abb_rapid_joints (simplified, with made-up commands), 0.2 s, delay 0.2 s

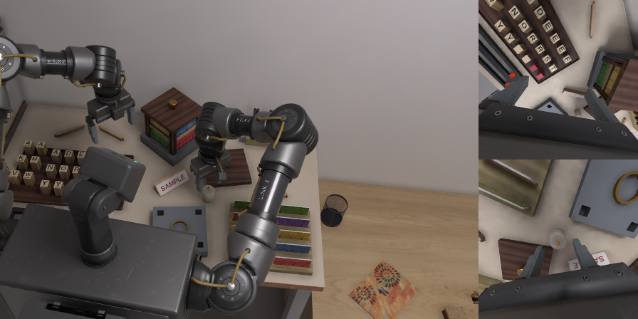R joints 113 16 -121 103 -61 17 131, 518 -139 63, 0 0 -100, -69 72 0, 56. L joints 133 12 -130 96 -57 39 -138, 540 150 201, 0 0 -100, 78 -62 0, 110. Torso joints 720. Base. Camera -410 -260 1266, 65 3 -76, 15 -98 10
T_ROB_R: MoveAbsJ [113.5,15.5,-121.2,102.8,-61.3,16.9,131.4], v10, fine, tool0;
T_ROB_R: g_MoveTo 55.7;
T_ROB_L: MoveAbsJ [132.7,12.3,-129.6,96.0,-57.0,38.6,-138.3], v10, fine, tool0;
T_ROB_L: g_MoveTo 110.0;
Set_torso [720.4];
Set_base [0.0,0.0,0.0];

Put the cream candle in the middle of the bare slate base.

T_ROB_R: MoveAbsJ [109.9,15.1,-122.0,101.8,-60.2,13.6,130.9], v150, fine, tool0;
